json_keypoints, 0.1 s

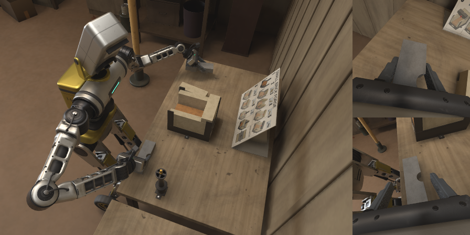R 263 -146 107, 3 79 -62, 100 -4 0, 83. L 407 615 82, 78 13 -61, 16 -99 0, 57. Base. Camera 583 -723 1193, -16 61 -78, 96 29 3
{"right": {"points": [259.8, -240.8, 180.7, 212.0, -144.4, 106.6, 314.9, -148.4, 106.7]}, "left": {"points": [313.4, 599.7, 155.1, 413.2, 577.5, 81.5, 400.8, 653.3, 81.8]}, "base": [0.0, 0.0, 0.000]}

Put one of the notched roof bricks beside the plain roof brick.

{"right": {"points": [259.8, -241.2, 180.3, 212.0, -144.8, 106.3, 314.9, -148.8, 106.4]}, "left": {"points": [317.7, 574.1, 175.7, 412.2, 541.7, 101.3, 411.9, 608.3, 101.7]}}
